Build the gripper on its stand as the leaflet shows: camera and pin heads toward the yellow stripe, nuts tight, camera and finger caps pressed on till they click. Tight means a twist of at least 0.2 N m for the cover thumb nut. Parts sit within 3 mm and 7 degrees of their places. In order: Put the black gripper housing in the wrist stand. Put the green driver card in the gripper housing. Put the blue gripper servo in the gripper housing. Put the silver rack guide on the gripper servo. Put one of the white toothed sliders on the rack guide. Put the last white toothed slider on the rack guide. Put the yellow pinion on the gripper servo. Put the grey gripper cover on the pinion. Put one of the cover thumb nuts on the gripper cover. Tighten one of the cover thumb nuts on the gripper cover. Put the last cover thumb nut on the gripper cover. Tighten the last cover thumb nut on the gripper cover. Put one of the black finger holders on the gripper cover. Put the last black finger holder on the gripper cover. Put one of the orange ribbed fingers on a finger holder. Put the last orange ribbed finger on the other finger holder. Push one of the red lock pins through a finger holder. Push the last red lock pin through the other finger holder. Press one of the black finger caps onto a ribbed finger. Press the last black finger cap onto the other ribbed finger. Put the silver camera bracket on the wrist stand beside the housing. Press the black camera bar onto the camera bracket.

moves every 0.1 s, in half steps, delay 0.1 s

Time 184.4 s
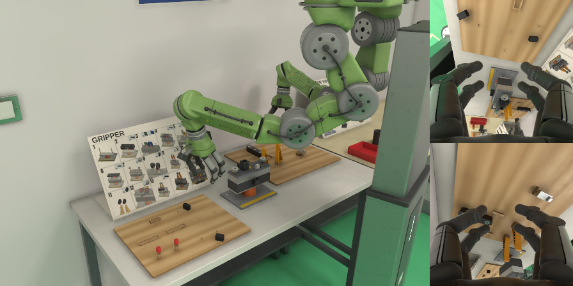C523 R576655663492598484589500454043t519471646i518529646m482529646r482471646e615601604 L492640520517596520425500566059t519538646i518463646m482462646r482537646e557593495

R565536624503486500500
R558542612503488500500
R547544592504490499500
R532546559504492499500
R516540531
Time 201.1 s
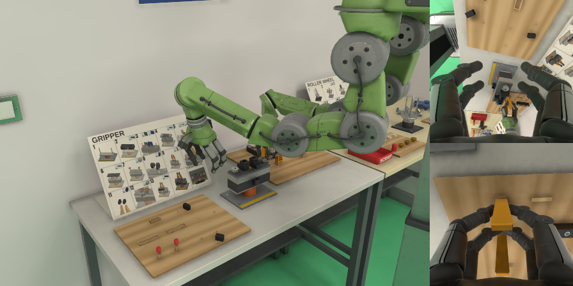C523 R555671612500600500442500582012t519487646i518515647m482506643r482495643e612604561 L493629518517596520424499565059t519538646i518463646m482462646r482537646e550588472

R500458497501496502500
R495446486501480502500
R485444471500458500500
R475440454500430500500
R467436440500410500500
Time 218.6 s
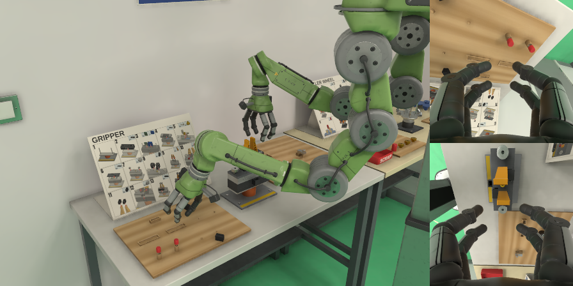C523 R541624570500600497434502575060t519463646i518538647m482536647r482464646e609589547 L470658484453588512460491409032t519524647i518476646m482476646r482524646e574615459

R553484540497406510500e553448500 L491548482519458515500e519510495
R557492542498394511500e554460499 L500528493509480508500
R556492540501390514500e542488503
R555496539504390515500e534512502
R551498537504390515500e530510503
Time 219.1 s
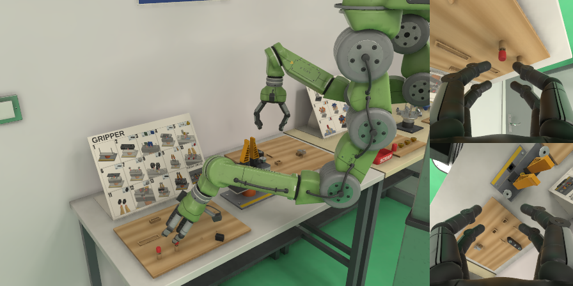C523 R554621579493600493400493499060t519462646i518538647m482538646r482462646e622584547 L467666480444582509485500401032t519524647i518476646m482476646r482524646e578617458

R549500535507390515500e527508502 Le500494500
R549502535508390517500e524512502
R549506535508390517500e524510502
R551512537511390517500e523508500
R551512537512392519500e522506499
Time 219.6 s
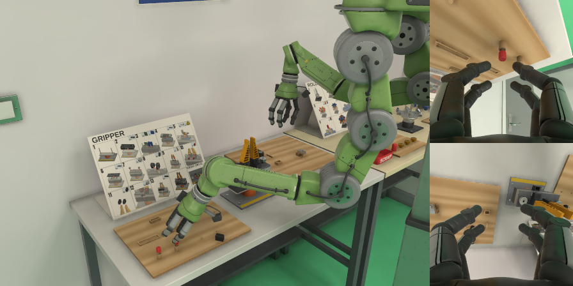C523 R566622589487599489447484417060t519462646i518538647m482538646r482462646e629586547 L467666480444582508485500401032t519524647i518476646m482476646r482524646e578617458

R552516536513392520500e522508499
R553522537516392521500e520510500 Le500496500
R551526537516394521500e516512501
R547526532515410519500
R537522525512432516500
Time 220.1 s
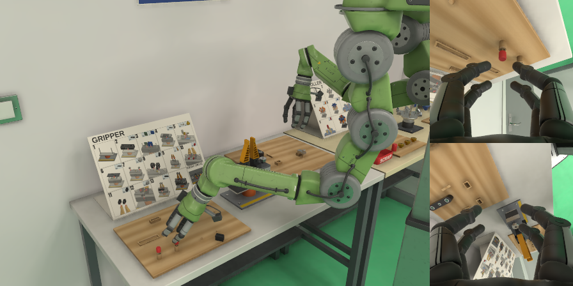C523 R578627598480597485539494408060t519462646i518538647m482538646r482462646e634589547 L467666480444582508485500401032t519524647i518476646m482476646r482524646e578617458

R522512513509462508500 L500498500
hold
hold
R502498499500500500500
R502500499
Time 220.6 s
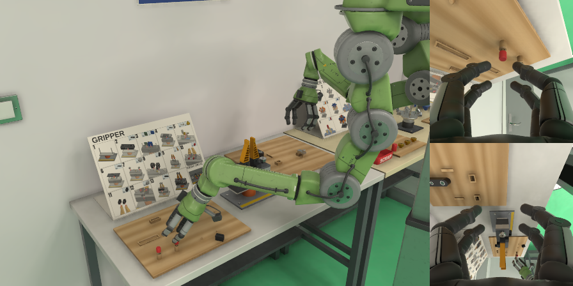C523 R582630601479597485559500419060t519462646i518538647m482538646r482462646e635589547 L467666480444582508485500401032t519524647i518476646m482476646r482524646e578617458

hold
hold
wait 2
R500498497 L502498496
hold
hold
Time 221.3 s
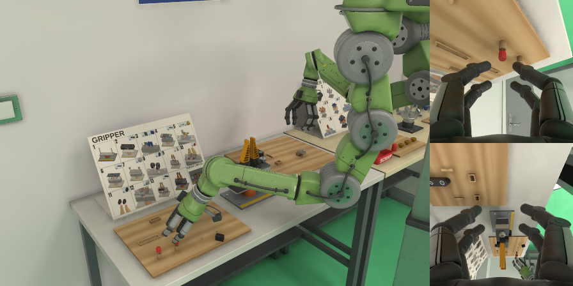C523 R582630601479597485559500419060t519462646i518538647m482538646r482462646e635589547 L467666480444582508485500401032t519524647i518476646m482476646r482524646e578617458

hold
L500510500501500502500t500495500i500504500m500505500r500496500
L499522498
L499524498t500495500i500504500m500505500r500496500
L500518497t500495500i500504500m500505500r500496500
L500510500t500495500i500504500m500505500r500496500
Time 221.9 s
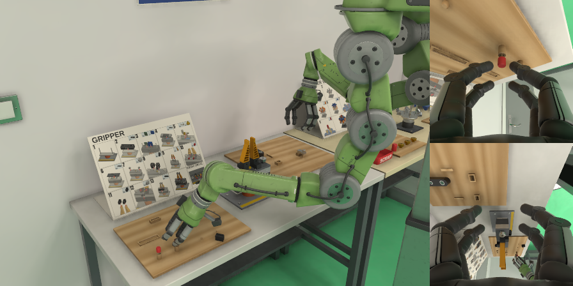C523 R582630601479597485559500419060t519462646i518538647m482538646r482462646e635589547 L467671480443582509485500401022t519518647i518480646m482482646r482519646e578617458

Lt500495500i500504500m500505500r500496500
Lt500495500i500504500m500505500r500496500
Lt500495500i500504500m500505500r500496500
Lt500495500i500504500m500505500r500496500
Lt499500500i500499500m500505500r500496500
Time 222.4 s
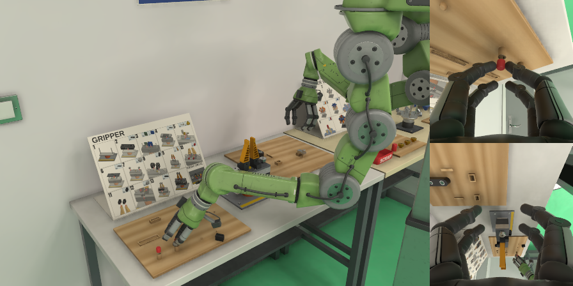C523 R582630601479597485559500419060t519462646i518538647m482538646r482462646e635589547 L467671480443582509485500401011t519512647i518485647m482489647r482514646e578617458

Lm500505500r500496500
Lt500501499i500500499m500505500r500495500
Lm500504500r500495500
L502498499r500495500
Lt500499500r500499500
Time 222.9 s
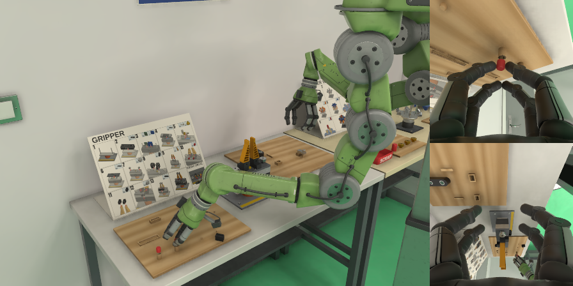C523 R582630601479597485559500419060t519462646i518538647m482538646r482462646e635589547 L467671480443582509485500401013t519513646i518484646m482494647r482508647e578617458

R502498499 Lt500490496i500514495m500514493r500487493
Lt500481491i500526488m500527484r500475485
Lt500476487i500533481m500534476r500467478
Li500532482m500533477
hold
